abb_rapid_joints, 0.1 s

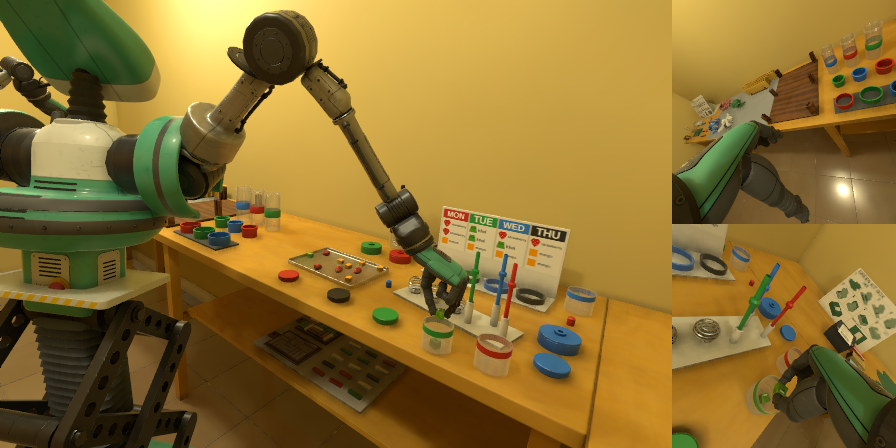R joints 28 143 -92 112 -111 22 -74, 56 -720 83, -1 1 -100, -15 -99 -1, 4, tips 15 33 124, 16 59 126, 6 45 63, -10 43 56, -22 42 51. L joints -10 83 63 123 90 -98 26, 378 381 340, 0 0 -100, -100 0 0, 96, tips 15 12 123, 21 -106 124, 4 -106 125, -13 -107 122, -28 -104 102. Torso joints 232. Base. Camera -580 -591 408, 96 13 -25, 15 -99 5
T_ROB_R: MoveAbsJ [28.4,143.0,-91.5,111.8,-111.0,21.8,-74.1], vmax, fine, tool0;
T_ROB_R: g_MoveTo 4.1;
T_ROB_R: Set_thumb [15.2,33.0,123.9];
T_ROB_R: Set_index [15.6,59.2,125.7];
T_ROB_R: Set_middle [6.5,44.9,62.6];
T_ROB_R: Set_ring [-10.0,43.3,55.5];
T_ROB_R: Set_little [-21.9,41.8,51.1];
T_ROB_L: MoveAbsJ [-10.3,82.7,62.6,122.6,90.3,-98.2,26.3], vmax, fine, tool0;
T_ROB_L: g_MoveTo 96.0;
T_ROB_L: Set_thumb [15.0,12.0,123.1];
T_ROB_L: Set_index [21.1,-105.7,124.2];
T_ROB_L: Set_middle [4.0,-106.2,125.3];
T_ROB_L: Set_ring [-12.5,-106.9,121.5];
T_ROB_L: Set_little [-28.1,-104.4,102.2];
Set_torso [232.2];
Set_base [0.0,0.0,0.0];

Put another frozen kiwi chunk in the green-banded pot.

T_ROB_R: MoveAbsJ [28.5,142.8,-91.4,111.8,-111.5,22.2,-73.4], vmax, fine, tool0;
T_ROB_R: g_MoveTo 0.0;
T_ROB_R: Set_thumb [16.0,43.7,120.8];
T_ROB_R: Set_index [17.1,48.2,122.2];
T_ROB_R: Set_middle [6.5,44.9,62.5];
T_ROB_R: Set_ring [-10.2,43.7,55.2];
T_ROB_R: Set_little [-21.5,41.8,51.2];
T_ROB_L: MoveAbsJ [-10.4,82.6,62.5,122.7,90.2,-98.1,26.3], vmax, fine, tool0;
Set_torso [233.0];
Set_base [-0.1,-0.1,0.0];
